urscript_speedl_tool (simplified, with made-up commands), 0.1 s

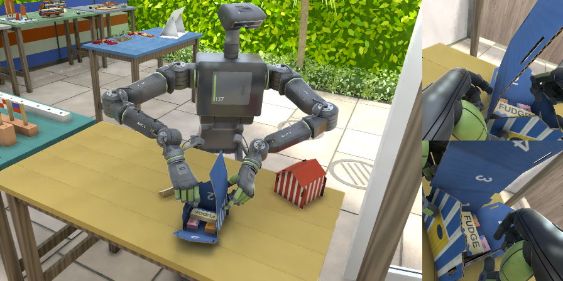R -34 712 932, 7 99 -13, 46 -15 -87, 17, tips 17 25 106, 17 70 108, 6 43 74, -10 40 66, -21 39 60. L 69 701 945, -72 65 -24, -25 8 97, 44, tips 15 -7 120, 15 -90 126, 6 -44 73, -10 -40 65, -21 -40 58. Base. Camera 1578, 2 46 89, 100 -5 0

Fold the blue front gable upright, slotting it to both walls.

right: speedl(in_tool([0.000, 0.000, 0.000, 0.00, 0.00, 0.00]), a=5)
right: rq_move(130)
right: set_thumb([0.000, -0.054, 0.059])
right: set_index([0.004, 0.031, 0.045])
right: set_middle([0.000, 0.000, 0.000])
right: set_ring([0.000, 0.000, 0.000])
right: set_little([0.000, 0.000, 0.000])
left: speedl(in_tool([0.010, -0.027, 0.015, 0.00, 0.00, 0.00]), a=5)
left: rq_move(138)
left: set_thumb([0.000, 0.000, 0.000])
left: set_index([0.000, 0.000, 0.000])
left: set_middle([0.000, 0.000, 0.000])
left: set_ring([0.000, 0.000, 0.000])
left: set_little([0.000, 0.000, 0.000])
set_base([0.000, 0.000, 0.00])
